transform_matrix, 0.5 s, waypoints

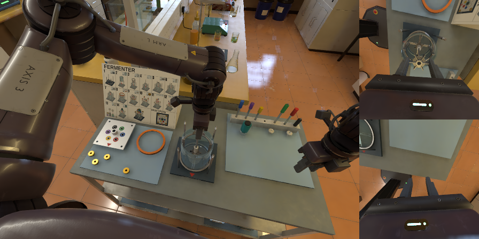R 431 -280 272, 0 0 -100, 36 -93 0, 34. L 493 59 243, 0 0 -100, 99 17 0, 51. Base. Camera 129 21 749, 60 19 -78, 29 -96 0
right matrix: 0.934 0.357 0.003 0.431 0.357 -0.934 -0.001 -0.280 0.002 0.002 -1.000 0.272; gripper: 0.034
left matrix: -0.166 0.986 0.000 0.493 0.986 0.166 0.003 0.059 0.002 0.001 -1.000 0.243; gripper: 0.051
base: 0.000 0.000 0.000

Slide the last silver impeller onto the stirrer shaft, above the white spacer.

right matrix: 0.934 0.357 0.003 0.431 0.357 -0.934 -0.002 -0.281 0.002 0.003 -1.000 0.271
left matrix: -0.165 0.986 0.001 0.493 0.986 0.165 0.000 0.059 0.000 0.001 -1.000 0.220; gripper: 0.041
